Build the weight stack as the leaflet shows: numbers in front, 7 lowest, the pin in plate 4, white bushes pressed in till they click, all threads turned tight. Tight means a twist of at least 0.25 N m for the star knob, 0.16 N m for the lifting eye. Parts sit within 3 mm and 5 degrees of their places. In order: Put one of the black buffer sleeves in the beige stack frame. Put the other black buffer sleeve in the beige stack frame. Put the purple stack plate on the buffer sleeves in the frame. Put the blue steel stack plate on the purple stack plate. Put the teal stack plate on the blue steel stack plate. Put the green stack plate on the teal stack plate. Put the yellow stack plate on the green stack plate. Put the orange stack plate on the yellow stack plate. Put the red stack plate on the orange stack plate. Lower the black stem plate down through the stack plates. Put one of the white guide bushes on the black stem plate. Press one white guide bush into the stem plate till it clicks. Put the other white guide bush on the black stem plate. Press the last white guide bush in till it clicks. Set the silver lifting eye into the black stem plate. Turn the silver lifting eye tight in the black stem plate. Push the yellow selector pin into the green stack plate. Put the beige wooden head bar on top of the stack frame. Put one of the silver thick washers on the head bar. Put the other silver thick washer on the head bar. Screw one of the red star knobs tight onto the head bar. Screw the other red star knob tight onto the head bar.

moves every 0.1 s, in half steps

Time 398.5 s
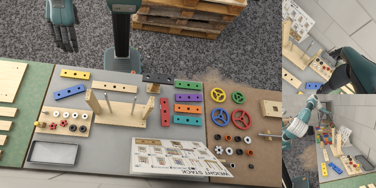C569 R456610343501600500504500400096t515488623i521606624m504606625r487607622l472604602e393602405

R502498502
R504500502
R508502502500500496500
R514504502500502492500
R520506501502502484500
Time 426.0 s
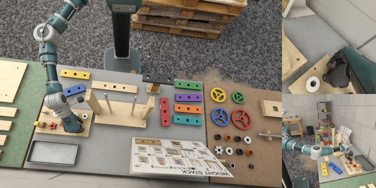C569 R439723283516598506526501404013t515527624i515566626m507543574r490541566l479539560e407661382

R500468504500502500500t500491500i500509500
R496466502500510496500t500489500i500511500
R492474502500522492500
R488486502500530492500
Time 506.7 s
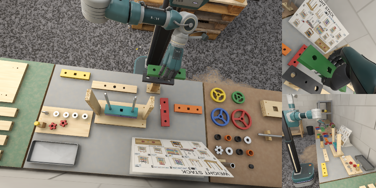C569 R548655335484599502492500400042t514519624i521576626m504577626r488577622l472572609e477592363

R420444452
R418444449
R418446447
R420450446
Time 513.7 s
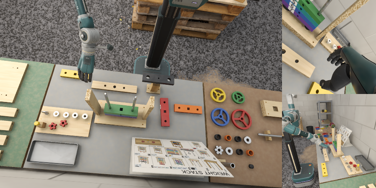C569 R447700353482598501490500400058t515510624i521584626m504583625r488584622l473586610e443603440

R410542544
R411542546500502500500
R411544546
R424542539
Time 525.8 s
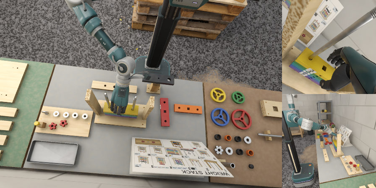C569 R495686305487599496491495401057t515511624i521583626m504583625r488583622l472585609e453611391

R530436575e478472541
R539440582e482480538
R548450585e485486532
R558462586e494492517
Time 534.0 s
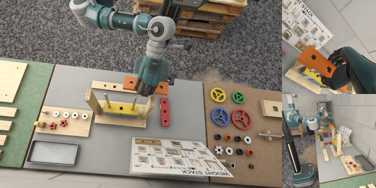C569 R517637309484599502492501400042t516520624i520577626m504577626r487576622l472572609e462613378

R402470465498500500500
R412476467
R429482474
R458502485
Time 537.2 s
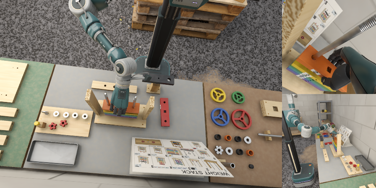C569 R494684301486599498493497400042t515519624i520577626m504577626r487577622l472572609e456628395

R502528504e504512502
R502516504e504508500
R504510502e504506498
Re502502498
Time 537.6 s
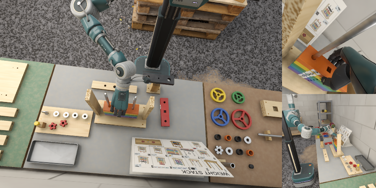C569 R494691301486599498493497400042t515519624i520577625m504577626r487577622l472572609e457631395

hold
hold
hold
R502498504t500523495i500487498m500491497r501496499
Rt501500500i500499500m500499500r500499500
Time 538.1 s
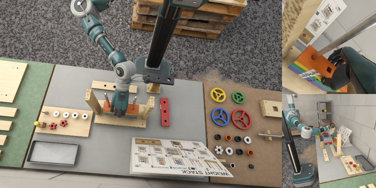C569 R494691301486599497493496400043t515519624i521577626m504577626r488577622l472572609e457631395

Rt500499500i500501500m500501500r500501500l500501500
R502498504500500500500t500499500i500502500m500501500r500502500l500502500
R502500504t500499500i500502500m500502500r500503500l500503500
Rt500499500i500502500m500503500r500503500l500504500
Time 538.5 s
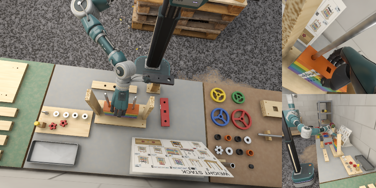C569 R494690301486599497493496400049t515516625i521580626m504579626r487580622l472575609e457631395

Rt500491499i500507499m500508499r500507500l500510500
Rt500493500i500506500m500506500r500505500l501508500
Rt500496500i500503500m500502500r500502500
Ri500498500m500498500l500503500
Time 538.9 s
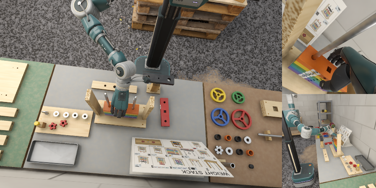C569 R494690301486599497493496400061t515509624i521586626m504585626r487585622l473583609e457631395

R502490504t500501500
R502472504t500501500
R506454513
R514446533
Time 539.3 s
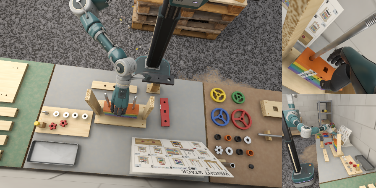C569 R495684303486599497493496400058t515510624i521583625m504583626r487584622l472585609e456629396

R522440554
R528436569
R533442583t500503500i500498500m500499499r500498500l500499500e475466533
R538456592t500509499i500495500m500497499
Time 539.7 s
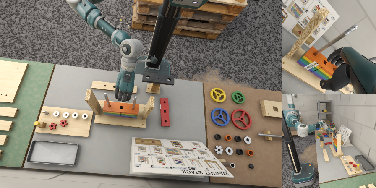C569 R501672318486599496493496400055t515512624i521582625m504582625r487583622l472585609e451623402

R552476589502504500500t500504500i500498500m500499500
R571494575502510498500t500499500m500499500
R587508543502516498500i500502500
R599518507502524498500
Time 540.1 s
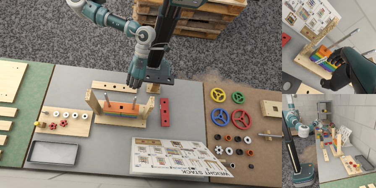C569 R516671331487599498484496401053t515513624i521581625m504581625r487582622l472584609e453626400

R607522482500530496500
R608526474498532496500e599562398
R599532469498534498500
R589540464498536498500
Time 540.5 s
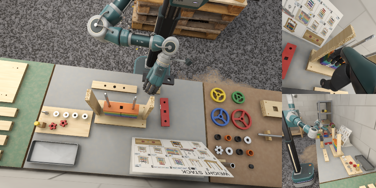C569 R535676325489599499464495407053t515513624i521581625m504581625r487582622l472584609e473640379

R574554458498538496500
R561564451496538496500
R546570447496536496500e582534475
R534576444496536496500e576528482
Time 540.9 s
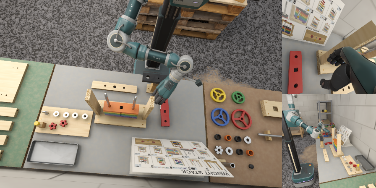C569 R548690315491600500440495421053t515513624i521581625m504581625r487582622l472584609e493650370

R528582441496538496500e577526485
R526586441496536496500e581526487
R521582449496530498500e575520490
R514576464496522498500
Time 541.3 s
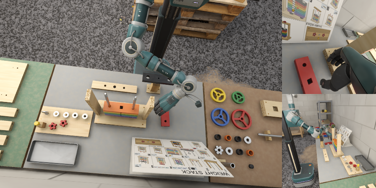C569 R553709302493600500420494440053t515513624i521581625m504581625r487582622l472584609e510655368

R508564479496514498500
R503552492
R500532498
R500514500
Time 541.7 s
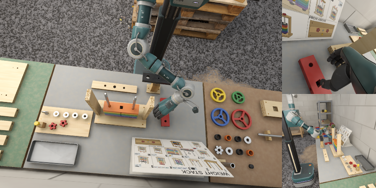C569 R554719300493600499418494444053t515513624i521581625m504581625r487582622l472584609e517658369

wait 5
R500500502
hold
hold
hold
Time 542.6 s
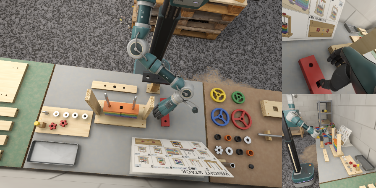C569 R554719300493600499418494444053t515513624i521581625m504581625r487582622l472584609e516658369

R502510502
R502522502498502502500
R502530502
R504526502498498502500
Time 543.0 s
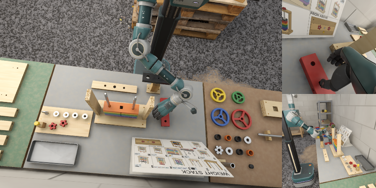C569 R554724300492600498417493444053t515513624i521581625m504581625r487582622l472584609e518659369

R517516494496488502500
R535504486496478504500
R546502481496474504500t504497501
R550502476494472503500t508494501e523488485
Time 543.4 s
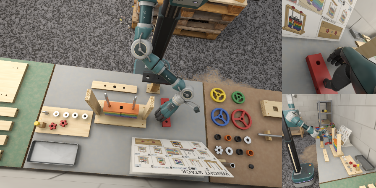C569 R557725297490599496425490434049t507517623i521581625m504581625r487582622l472584609e521658369

R552500476494472503500t512493501
R552500478494472503500t515492502
R552500480494472503500t517492502
R548502483492474501500t519493502
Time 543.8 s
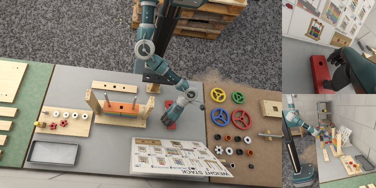C569 R567724291489599490443486419052t507514624i521581625m504581625r487582622l472584609e524656366

R547502485492476501500t520493501
R545502487494478501500t520494500
R547504485494478501500t520495500
R549504485492476501500t520496500
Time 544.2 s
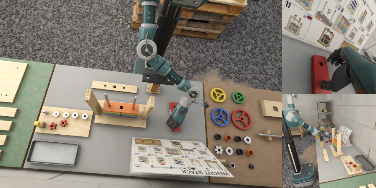C569 R574724288490598485458483411056t512510624i521581625m504581625r487582622l472584609e527655365

R547502487492476501500
R543500487492478501500t518498500
R529490493496484500500t516499500
R514478500498490498500t514500500e485488490
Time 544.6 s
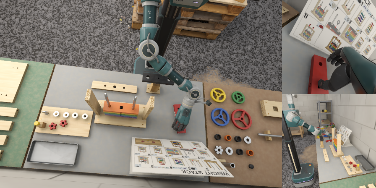C569 R580723285491598482471480406057t520509624i521581625m504581625r487582622l472584609e528654365

R508468503502488498500t511501500
R508464501504484498500t504501500
R504476502t490502500
R500492502500496500500t487502500
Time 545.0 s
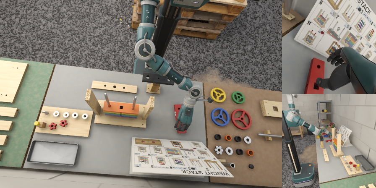C569 R581717285494598483479482404055t524511625i521581625m504581625r487582622l472584609e523651362

Rt489502500
R500500502500500500500t494501500
R502498502500498500500t497499500i500502500m500502500r500502500l500502500
R504496502502490500500t499498500
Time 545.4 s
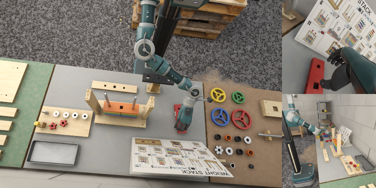C569 R581718285494598483480482404055t515512625i521582625m504581625r487582622l472585609e523651363

R506492499502480502500
R506490501500470504500
R508490503500464504500
R508492503502464504500
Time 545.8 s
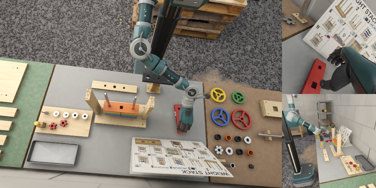C569 R583716285496598483503483401058t515510625i521583625m504583625r487584622l472586609e518649362

R506494503502464504500
R507496505500462504500e473478491
R505498508500462504500
R505498506500464504500
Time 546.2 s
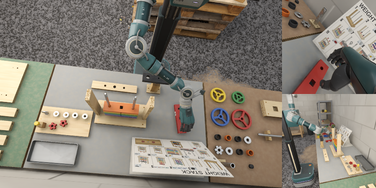C569 R584715286497599483527485405058t515510625i521583625m504583625r487584622l472586609e512645360

R505500508500464504500
R503500508500464504500
R501504510500464504500
R501506512498464504500
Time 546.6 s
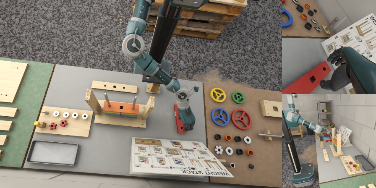C569 R584716287499599483554486417058t515510625i521583625m504583625r487584622l472586609e508641359

R501508512499464506500
R501506512499462506500
R501506512498462504500e502454478
R499508512498464504500e509448475
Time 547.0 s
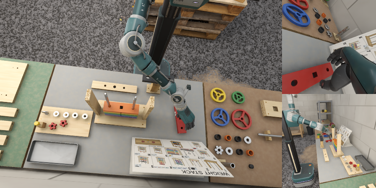C569 R584717289500598481575488435058t515510625i521583625m504583625r487584622l472586609e507634355

R499508512499466506500
R499506512498472504500
R501504510500478502500
R510508519502480502500
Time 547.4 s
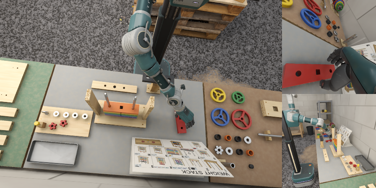C569 R584719291502598481587489452058t515510625i521583625m504583625r487584622l472586609e512623350

R503502510498484504500
R494498503496484504500e563442483
R490498505498482504500e541468489
R497502510500480504500e520490498
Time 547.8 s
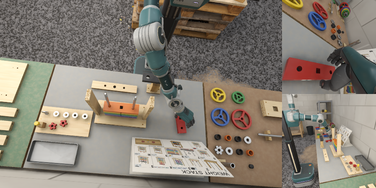C569 R584719291502598479593491464058t515510625i521583625m504583625r487584622l472586609e522612347

R499506512500480504500e512506499
R501506512498472504500e510508501
R502508514499466506500e512514501
R499508512499464506500e512514503
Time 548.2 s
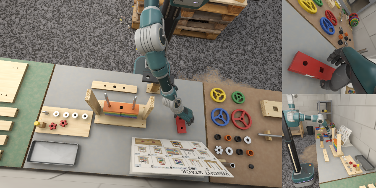C569 R584720293503598479599494485058t515510625i521583625m504583625r487584622l472586609e524613347

R499508512499466506500e512516503
R499506510498470504500e508518503
R501504508498476504500e506516503
Re504512502
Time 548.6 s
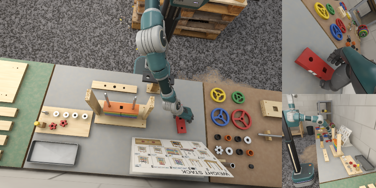C569 R583722295504598479600497504058t515510625i521583625m504583625r487584622l472586609e525616347

hold
hold
R506512499504500504500
R510524497509502505500
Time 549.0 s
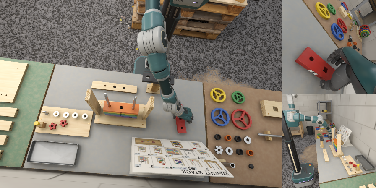C569 R584724295503598481600498505058t515510625i521583625m504583625r487584622l472586609e527617347

R510530499507502505500e527546509
R504526500e509544511
R500516502500500500500
R500504502
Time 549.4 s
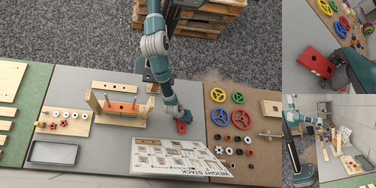C569 R585728294501599483600500504058t515510625i521583625m504583625r487584622l472586609e530624349

hold
Rt500503500i500497500m500498500r500497500l501497500
Rt500509500i500491500m500492500r500492500l501491500
Rt500512500i500488500m500488500r500488500l500488500
Rt500511500i500489500m500488500r500488499l500489500
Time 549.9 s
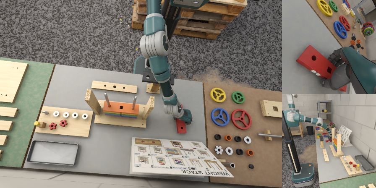C569 R585728294501599483600499504046t515516625i521577625m504577625r487577622l473578609e530625349

Rt501507499i500497500m500500499r500498499l500498500
Rt502526494i500490498m501497498r500496499l500501500
Rt504542486i500482495m501493497r501495499
Rt505544484i500477494m500489497
